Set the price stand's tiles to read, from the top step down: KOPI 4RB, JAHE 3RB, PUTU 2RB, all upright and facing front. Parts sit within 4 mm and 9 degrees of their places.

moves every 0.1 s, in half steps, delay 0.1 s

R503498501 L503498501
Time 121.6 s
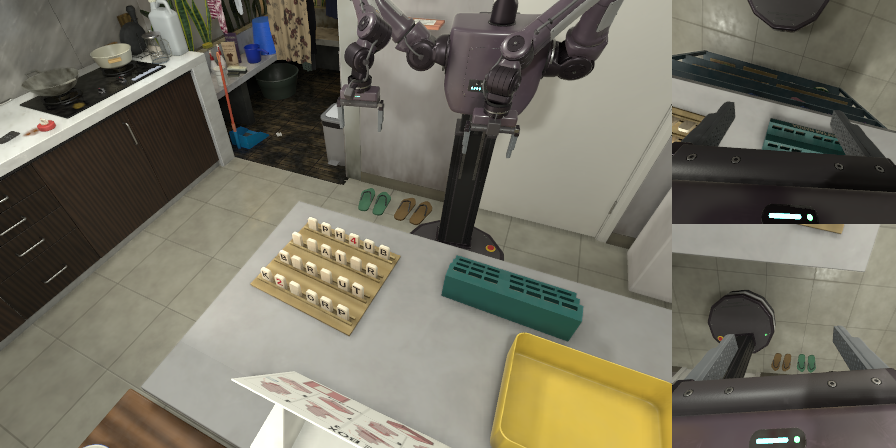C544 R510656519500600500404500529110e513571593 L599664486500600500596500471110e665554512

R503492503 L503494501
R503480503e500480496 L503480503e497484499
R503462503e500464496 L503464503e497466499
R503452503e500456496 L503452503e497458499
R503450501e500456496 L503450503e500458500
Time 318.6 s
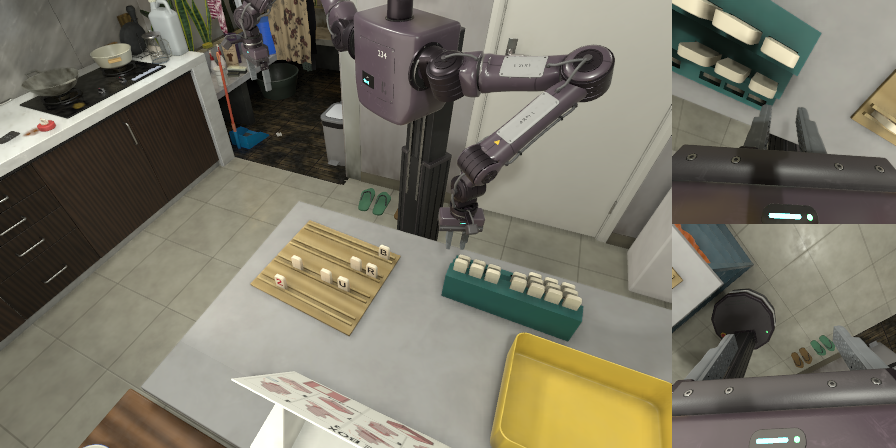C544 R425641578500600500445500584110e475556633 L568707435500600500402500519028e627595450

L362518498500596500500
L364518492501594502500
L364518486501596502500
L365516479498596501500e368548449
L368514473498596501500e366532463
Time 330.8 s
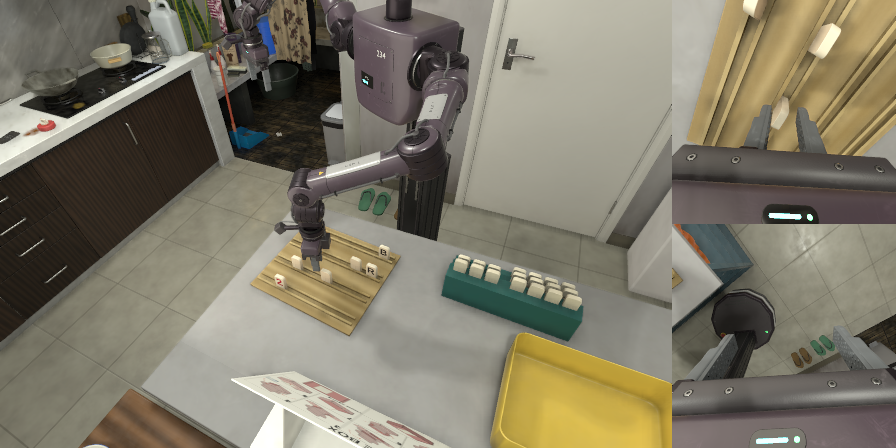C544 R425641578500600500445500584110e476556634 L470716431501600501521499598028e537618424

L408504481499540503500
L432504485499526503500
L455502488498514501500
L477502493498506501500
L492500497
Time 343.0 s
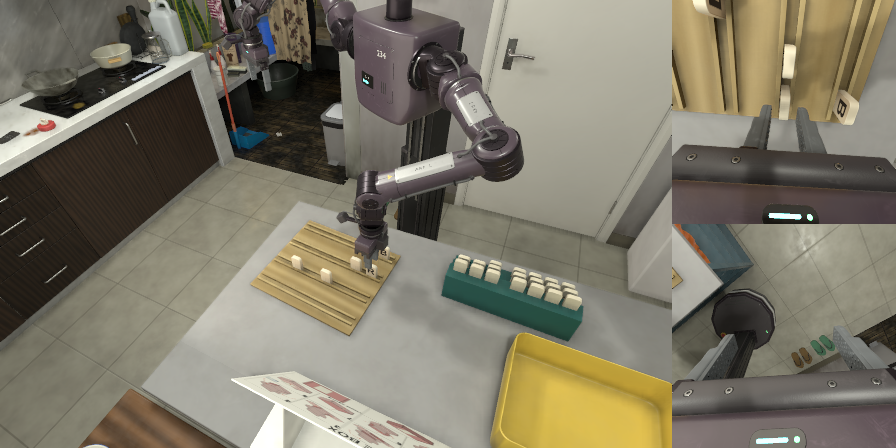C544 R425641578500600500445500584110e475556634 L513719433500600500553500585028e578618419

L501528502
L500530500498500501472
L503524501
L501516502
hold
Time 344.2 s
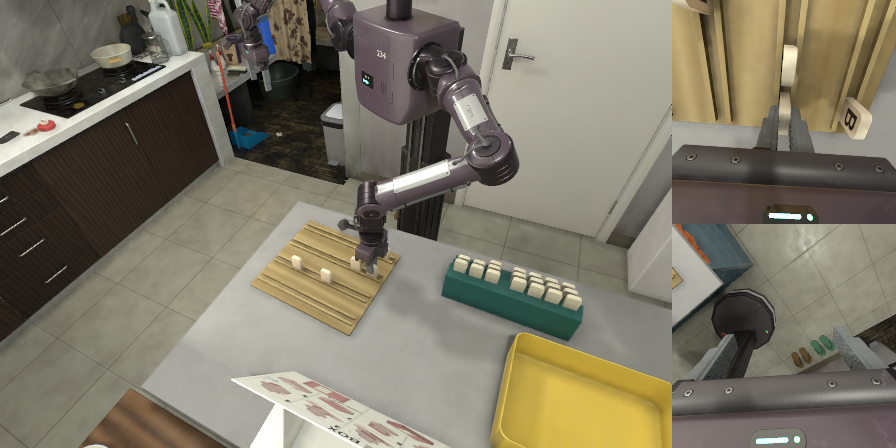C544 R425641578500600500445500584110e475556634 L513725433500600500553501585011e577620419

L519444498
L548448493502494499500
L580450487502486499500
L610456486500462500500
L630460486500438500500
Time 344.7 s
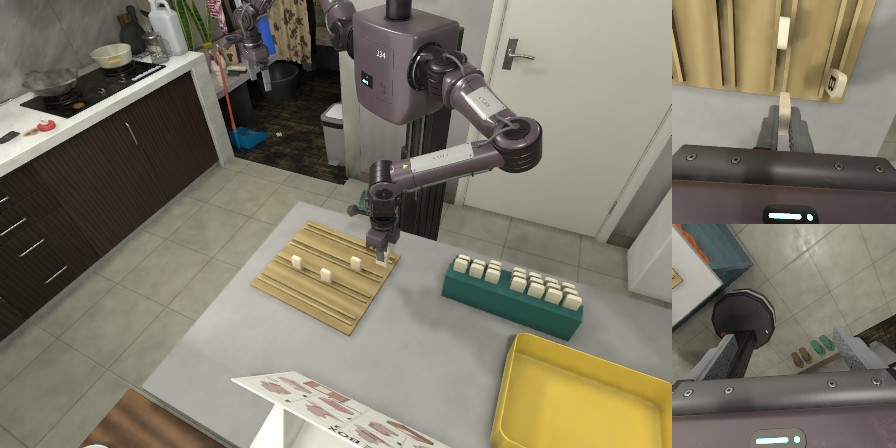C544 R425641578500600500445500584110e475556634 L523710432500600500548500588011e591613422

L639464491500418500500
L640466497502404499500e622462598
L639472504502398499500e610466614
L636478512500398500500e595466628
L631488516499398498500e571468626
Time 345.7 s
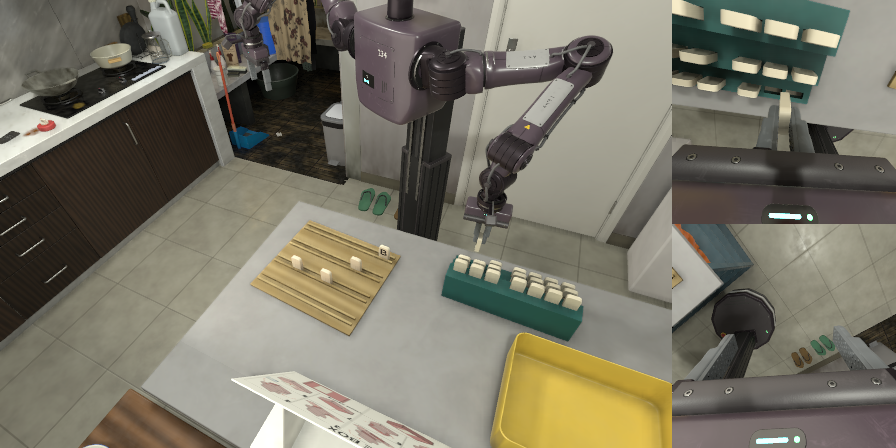C544 R426641578500600500445500584110e475556633 L588700434499600500408499538011e639596476

L517540503499398498500e494486483
L506542504500398500500e490492469
L501542502500402500500e490498465
L501540502500408500500
L503538501500428500500
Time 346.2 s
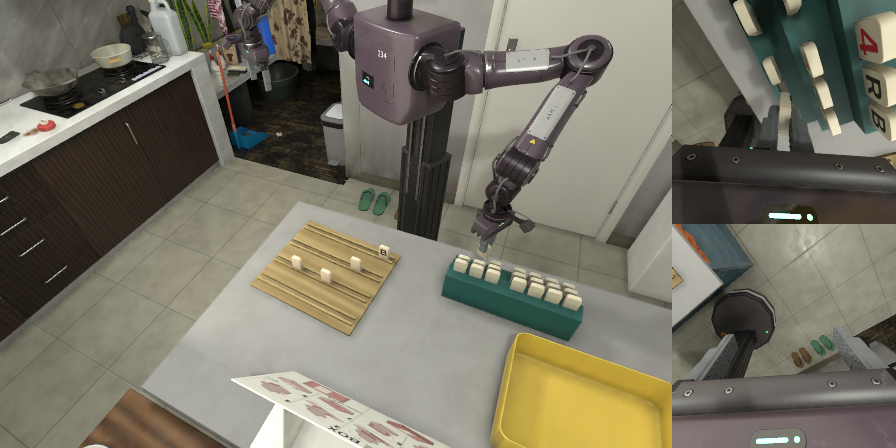C544 R425641578500600500445500584110e475556633 L594712435500600500422500438011e638596473

L501534502500452500500
L502524504500476500500
L501514502500492500500
L501506502500498500500
hold
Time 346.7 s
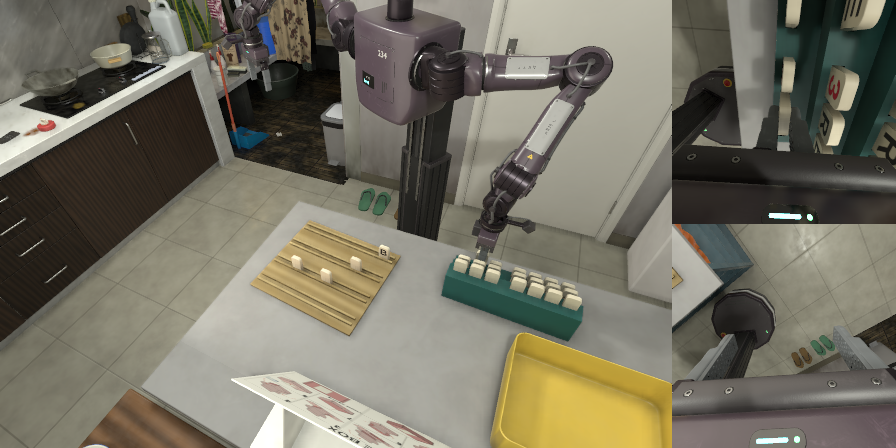C544 R426641578500600500445500584110e475556633 L594720435500600500452500412011e638600469

hold
L501500502
L501504502
L501508502
L501510502e500512500
Re498500501 L501510502e500510500
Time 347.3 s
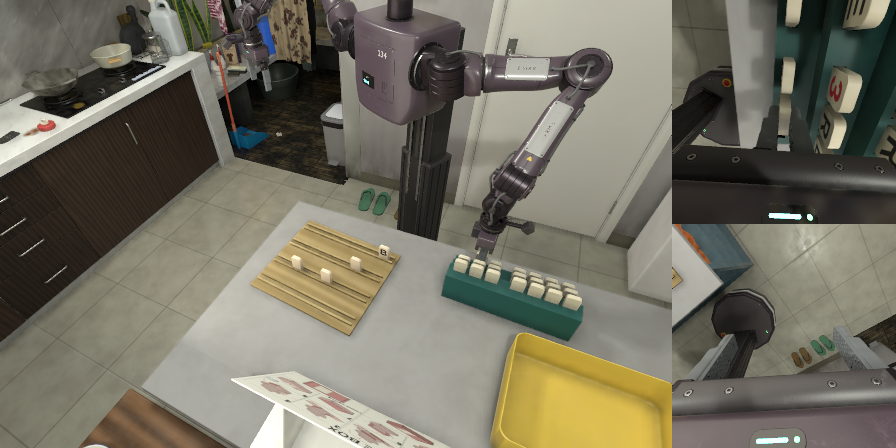C544 R426641578500600500445500584110e475556633 L594721435500600500452500412011e637601468

L501508502
L501508502
L501512502
L501510502
L503508501
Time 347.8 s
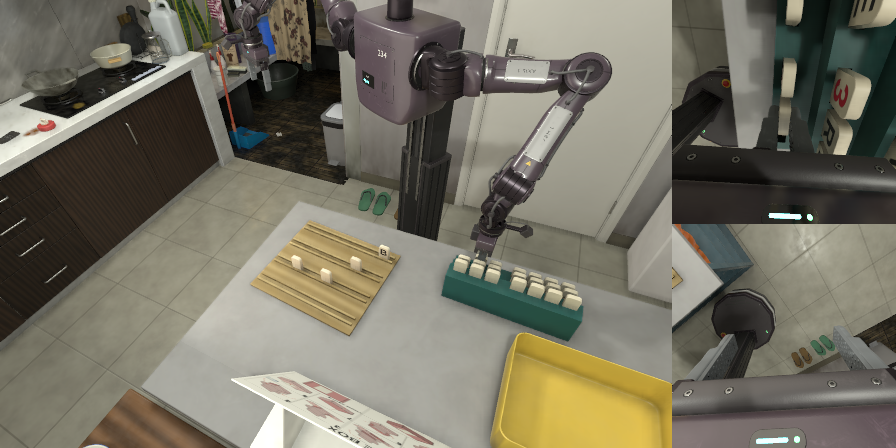C544 R425641578500600500445500584110e475556633 L594724435500600500452500412011e637602467

hold
hold
L501498502500500500517
hold
hold
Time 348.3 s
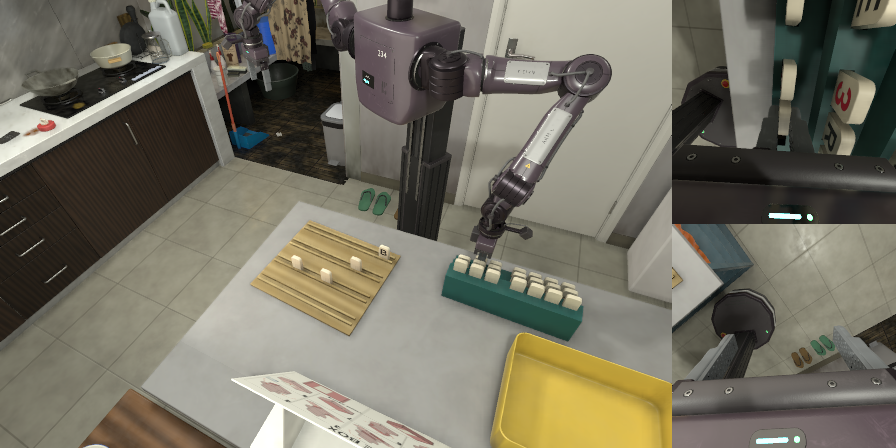C544 R426641578500600500445500584110e475556633 L594725435500600500452500412011e637603466

hold
hold
hold
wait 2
L501480502
L501460502500504500500
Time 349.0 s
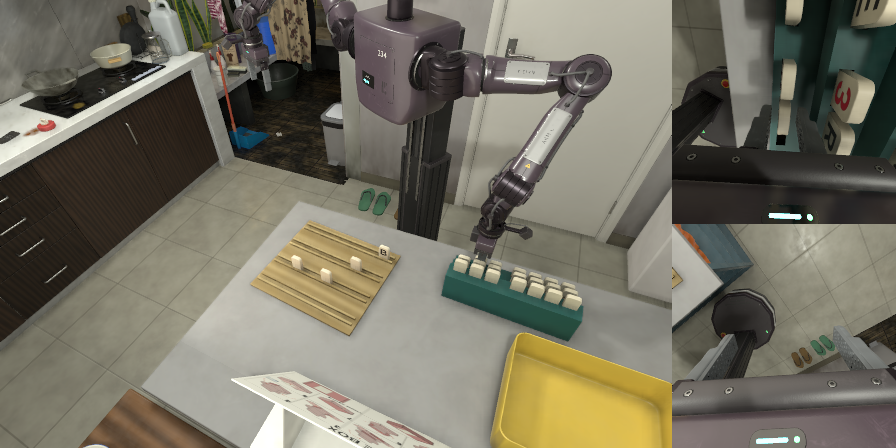C544 R425641578500600500445500584110e475556633 L594725435500600500452500412028e637603466

L502446504500520500500e505476526
L501442502500542500500e505470526
L494444501498572501500e500462515
L479450498500596500500e492464493
L448464493500608500500e484482461
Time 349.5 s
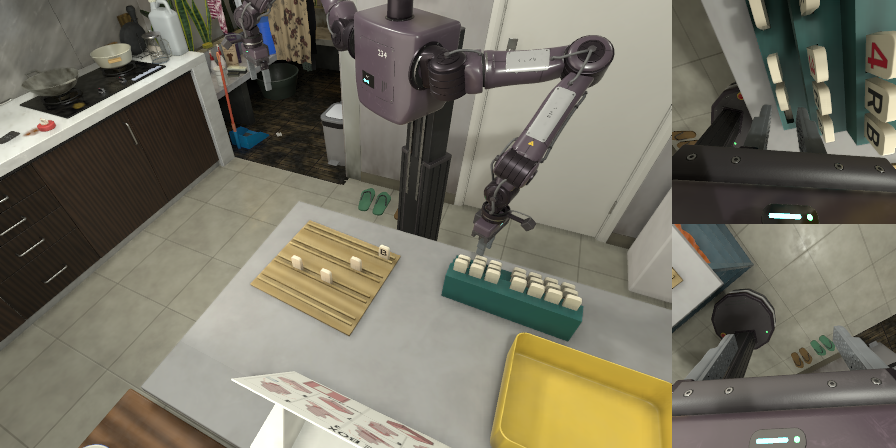C544 R426641578500600500445500584110e475556633 L593710435499600500421499439028e638595472

L414480489500610500500e473504427
L387494493500610500500e457522397
L370504501500610500500e439542383
L365512512498612501500
L367518526498610501500
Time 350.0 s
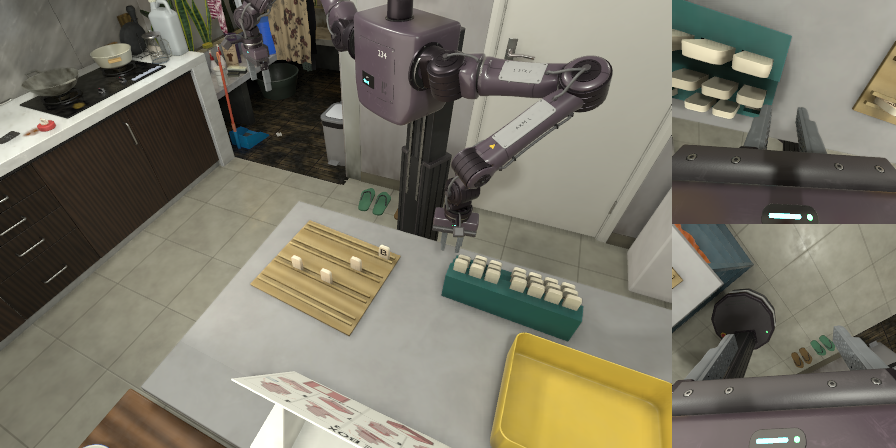C544 R425641578500600500445500584110e475556633 L564707434500600500408500540028e628598450

L372522542500610500500
L380524551500610500500
L397524554500610500500
L418522551501610502500e397542458
L440520541501606502500e417528472
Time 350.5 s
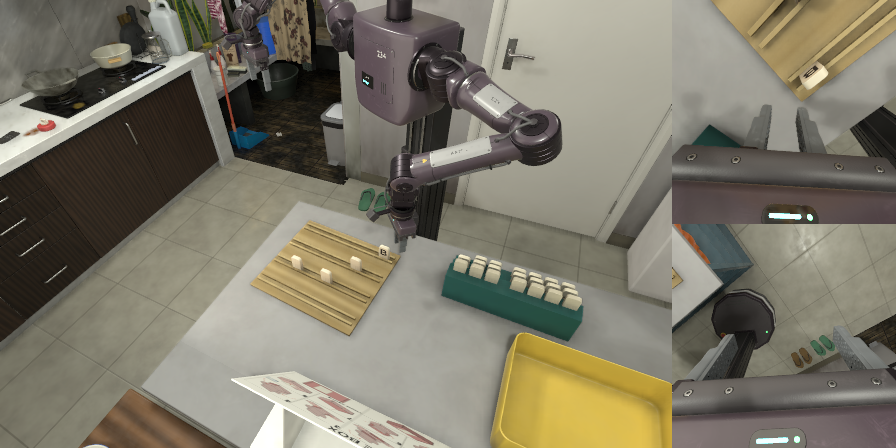C544 R425641578500600500445500584110e475556633 L532714445500600500490500600028e598613425

L461518529498596501500e439520482
L480514518498568501500e461514492
L493510510501538502500e481504498
L499504503501516502500e493498499
hold
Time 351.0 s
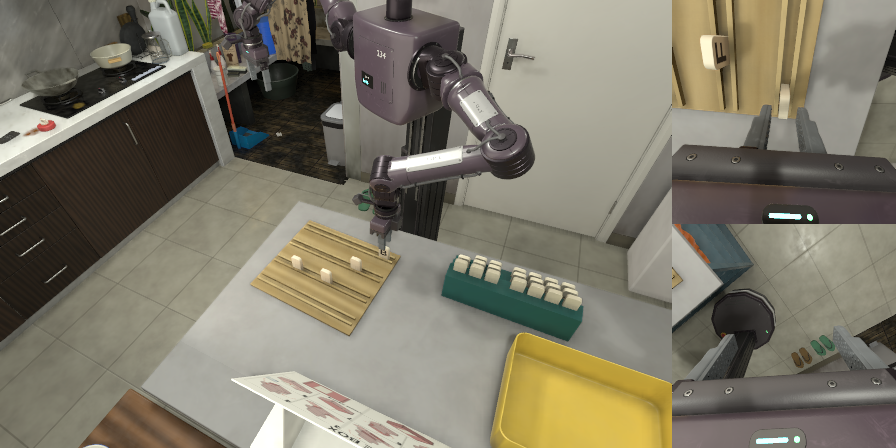C544 R425641578500600500445500584110e475556634 L524718451500600500552500586028e584617420

L503500501
hold
hold
L501510502
L501522502
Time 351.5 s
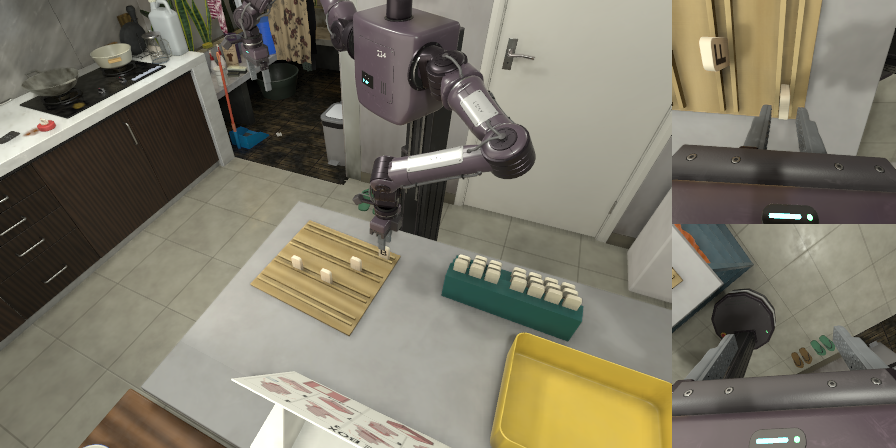C544 R425641578500600500445500584110e475556634 L524719451499600500553501585028e584617420

L501528502
L502530499500500500472
L503524501
L501516502
hold
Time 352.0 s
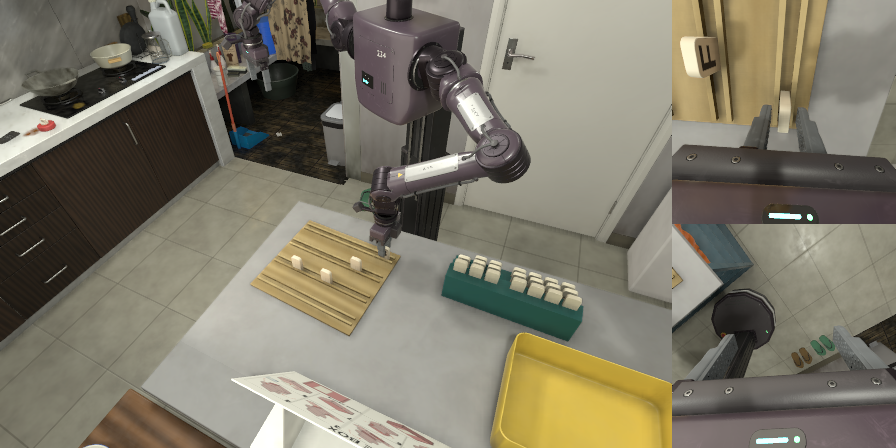C544 R425641578500600500445500584110e475556634 L524726451500600500553500585024e582620420

hold
hold
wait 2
L503486501
L503474501
L503466501
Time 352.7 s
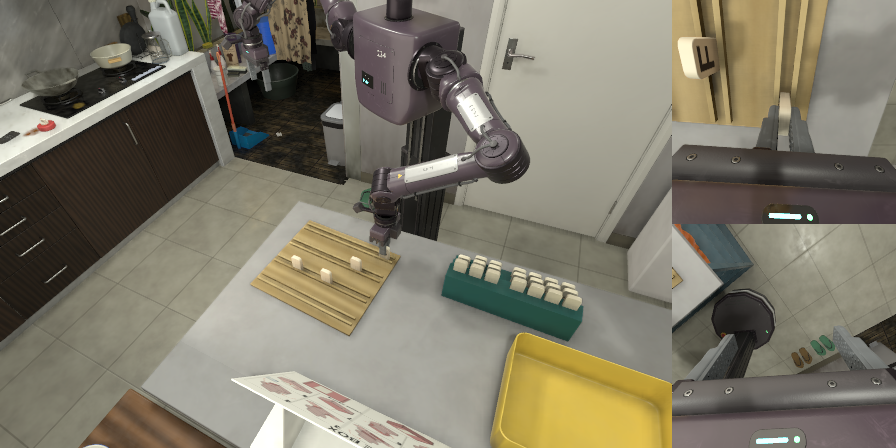C544 R425641578500600500445500584110e475556634 L524725451500600500553500585011e582620420

L504460498500496500500
L512454488500480500500
L528452474500458500500
L557452452500428500500
L587454436502404499500
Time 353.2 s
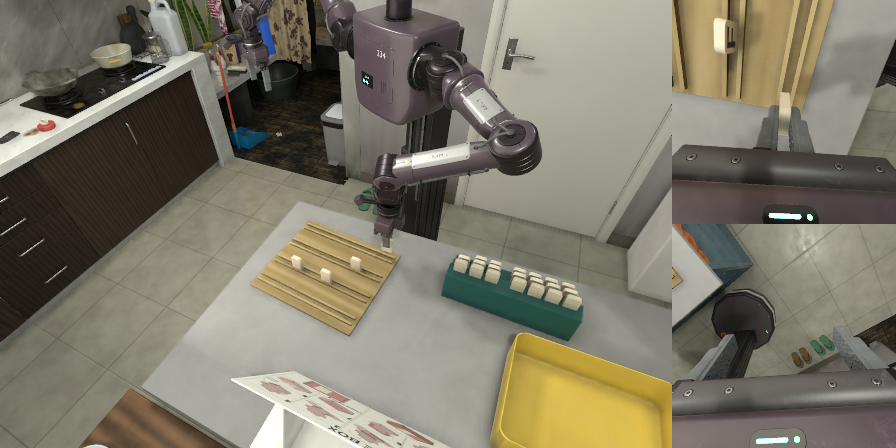C544 R425641578500600500445500584110e475556634 L526716449499600500543500590011e589615421

L609456436502394499500
L623456447500390500500
L632460470500390500500e617454609
L634468493499390498500e603462622
L623478514499388498500e582464625
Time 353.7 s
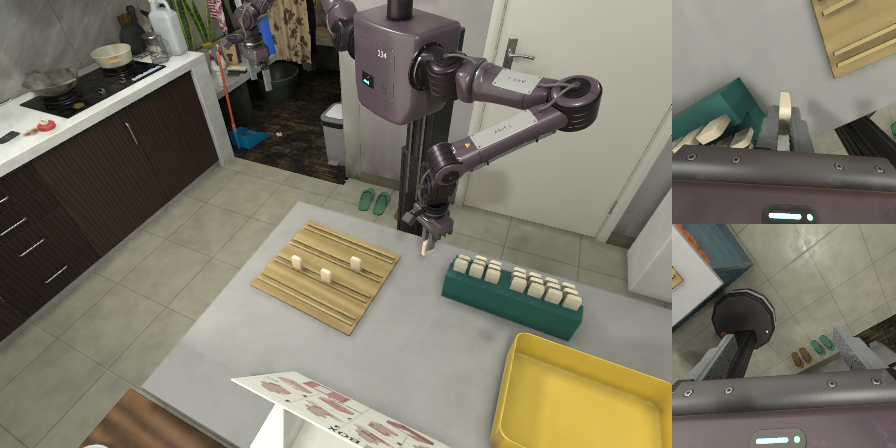C544 R426641578500600500445500584110e475556634 L556702433499600500444499583011e623601443

L607488526500388500500e556472617
L581506528500390500500e536484591
L558522526502390499500e521500561
L536542516502390499500e510518526
L521558508500390500500e503528503
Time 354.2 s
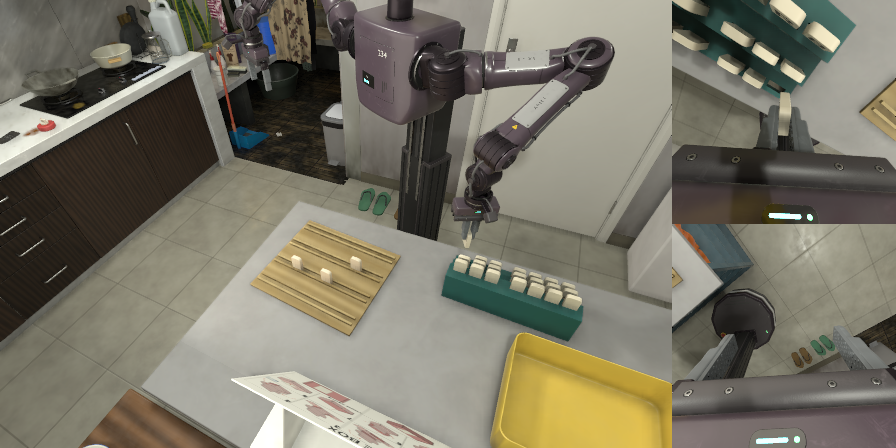C544 R426641578500600500445500584110e475556633 L582702439499600500400499490011e638596471

L509564505500394500500e500538487
L503562501500404500500e497536479
L503552501500432500500e496530482
L503536501500462500500e498524490
L501516502500482500500
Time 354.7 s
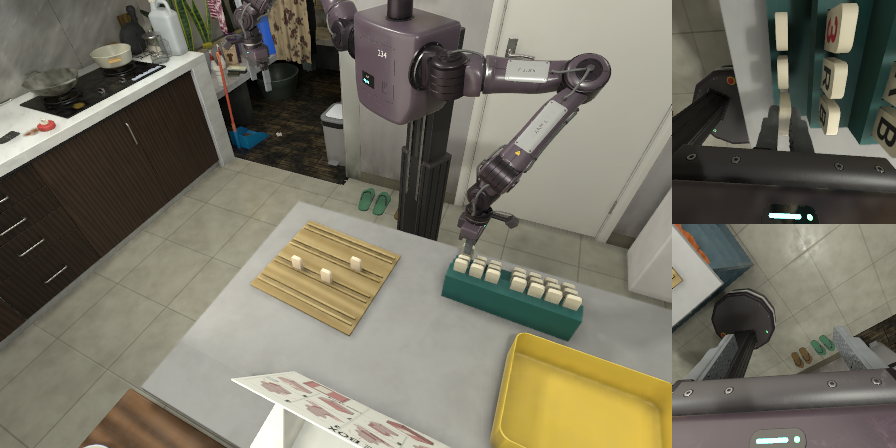C544 R425641578500600500445500584110e475556633 L585718440499600500446500416011e638604469

hold
hold
hold
L501500502
L501504502
L501508502
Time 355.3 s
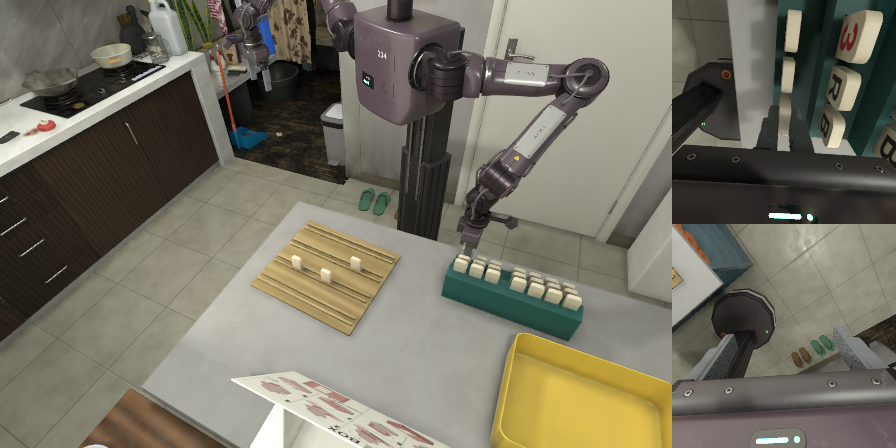C544 R425641578500600500445500584110e475556633 L585720440500600500453500412011e638606468

L501510502
L501510502
L500510500
L501510502
L503510501
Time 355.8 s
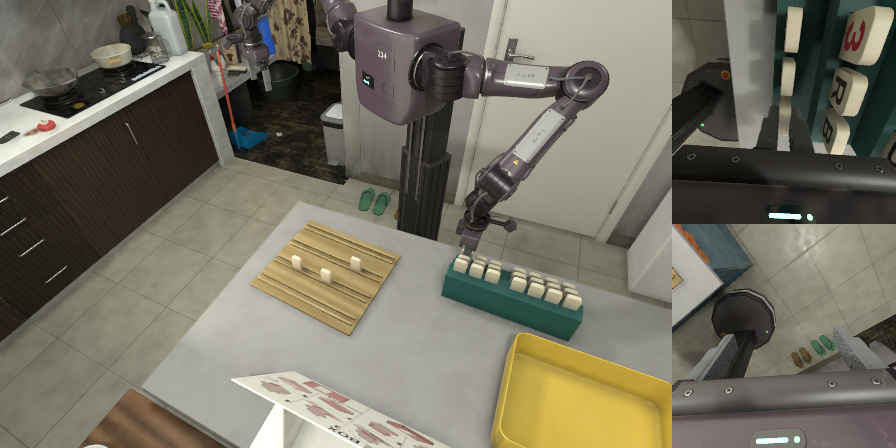C544 R425641578500600500445500584110e475556633 L585723440499600500453500412011e637607466

L503508501
L501506502
hold
L501500502
hold
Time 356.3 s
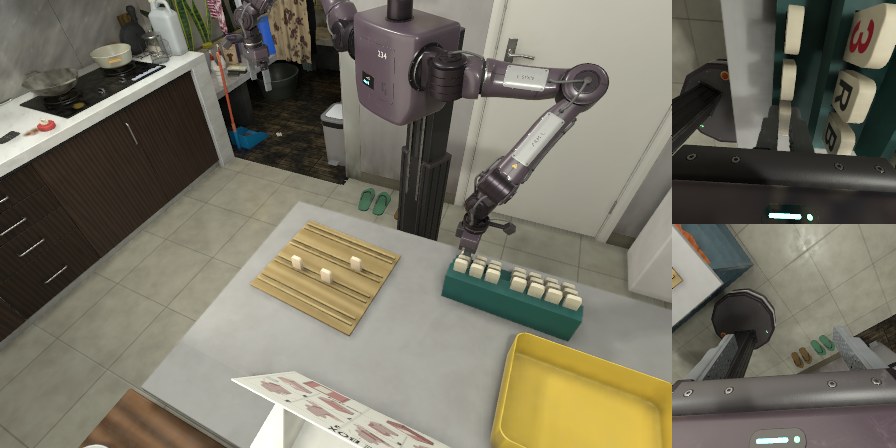C544 R425641578500600500445500584110e475556633 L585725440500600500452500412011e637607465

hold
L501500502500500500517
hold
hold
hold
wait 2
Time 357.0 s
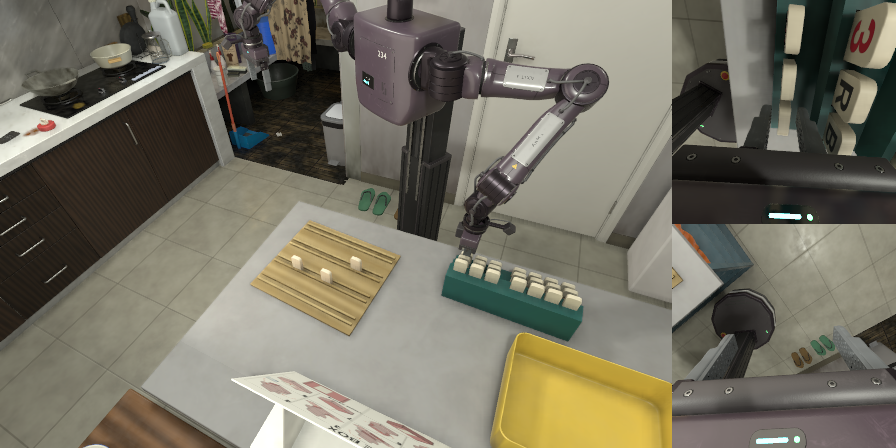C544 R425641578500600500445500584110e475556633 L585726440500600501452500412028e636607465

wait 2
L501484502
L501466502
L503454503e510486526
L504448500500496500500
L515442500498482501500e507466530
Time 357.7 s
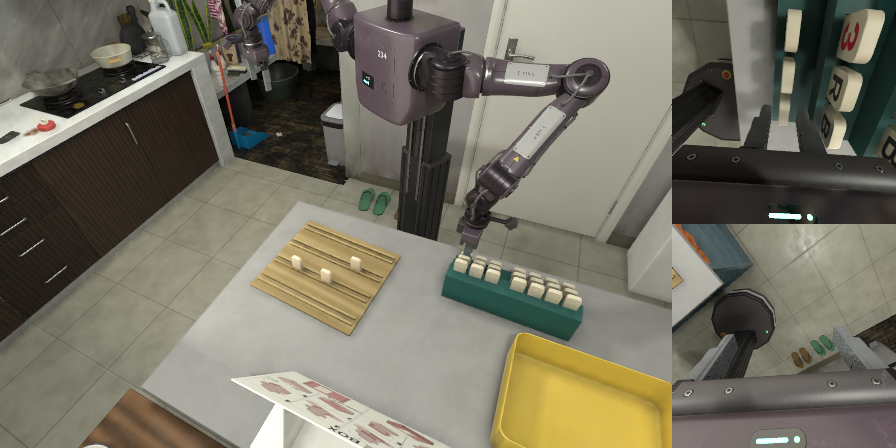C544 R425641578500600500445500584110e475556633 L585719440500600501452500412028e638605468

L532440498500462500500e508448541
L557438495500432500500e499424545
L576440493500406500540e487398543
L574446492500398500540e482404537
L558452493500406500540e476420524
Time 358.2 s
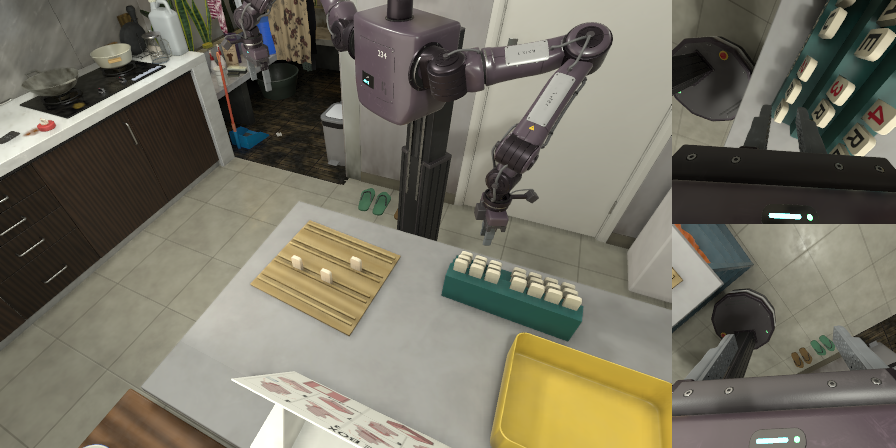C544 R426641578500600500445500584110e475556633 L596703439500600500501500400028e638587480

L538464496500432500540e466420503
L519476498500462500540e458424480
L506488499500484500540e470452479
L503496501500496500538
hold
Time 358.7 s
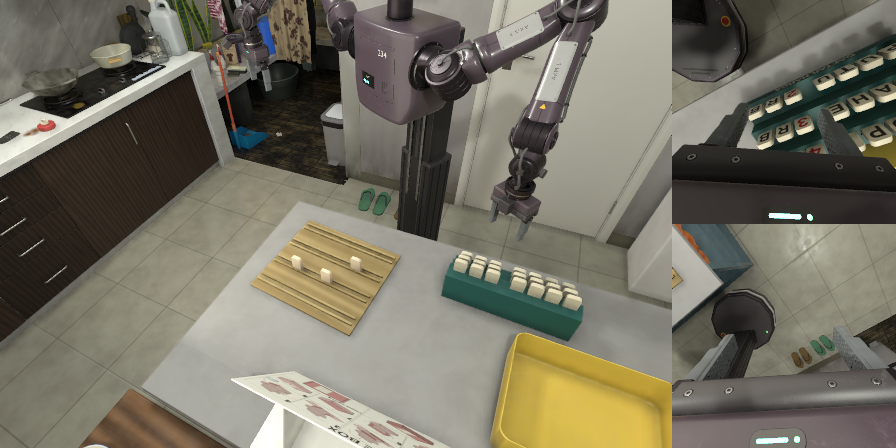C544 R425641578500600500445500584110e475556633 L605694438500600500552500415087e630568480

hold
hold
hold
hold
hold
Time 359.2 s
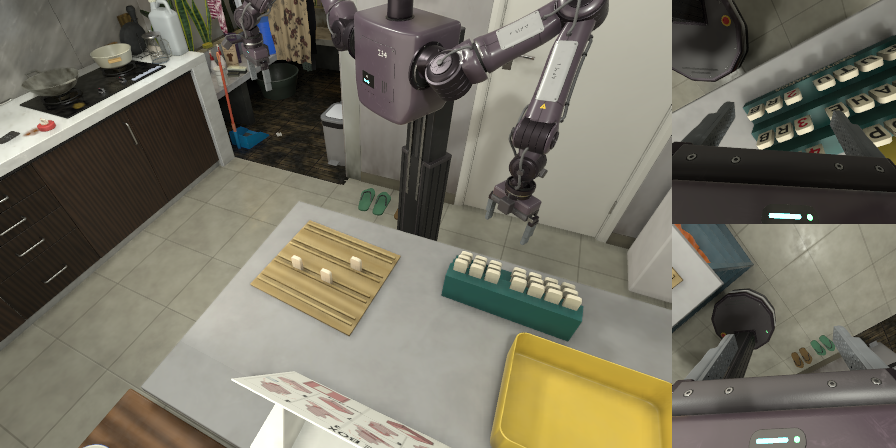C544 R426641578500600500445500584110e475556633 L605694438500600500552500415110e630567480

hold
L501500502
hold
hold
hold
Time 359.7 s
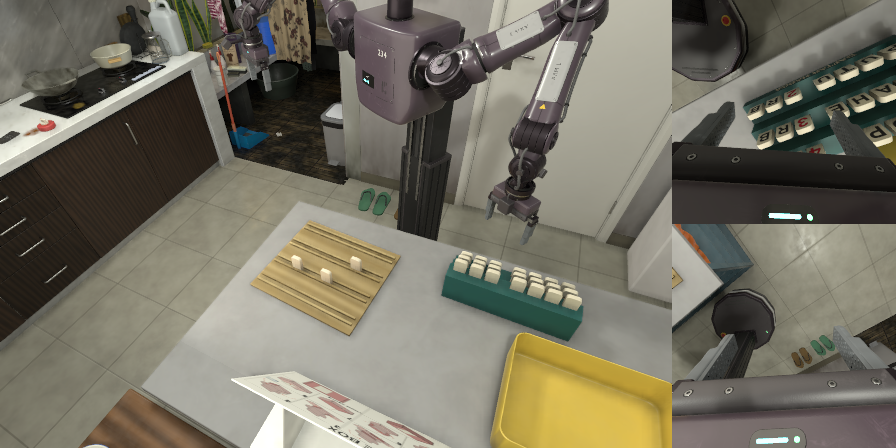C544 R425641578500600500445500584110e475556633 L605694438500600500552500415110e630568480

hold
hold
hold
hold
hold
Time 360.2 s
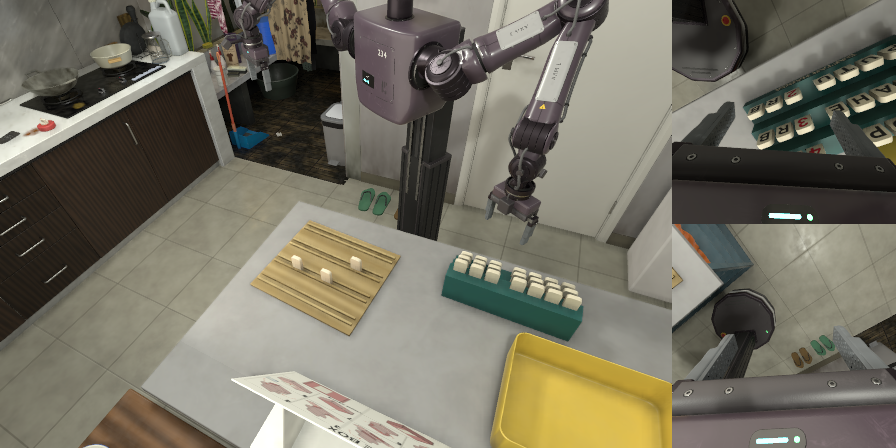C544 R425641578500600500445500584110e475556633 L605694438500600500552500415110e630568480

done
